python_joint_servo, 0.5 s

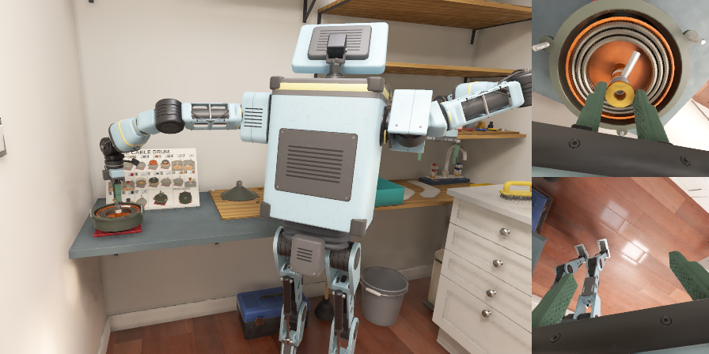R joints -20 116 29 126 108 -77 46, 326 -348 1117, 0 0 -100, 0 -100 0, 110. L joints 92 135 -122 57 114 -64 -116, -225 785 931, -1 0 -100, -51 -86 1, 33. Torso joints 519. Base. Camera -1114 -288 1359, 88 41 -25, 43 -90 3
right.servo_j([-0.347, 2.017, 0.506, 2.204, 1.891, -1.336, 0.807])
right.gripper.move(0.110)
left.servo_j([1.598, 2.365, -2.122, 0.989, 1.995, -1.113, -2.027])
left.gripper.move(0.033)
torso.move(0.519)
base.move(0.000, 0.000, 0.000)

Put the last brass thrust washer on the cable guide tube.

left.servo_j([1.622, 2.358, -2.141, 0.978, 1.987, -1.104, -2.027])
left.gripper.move(0.028)
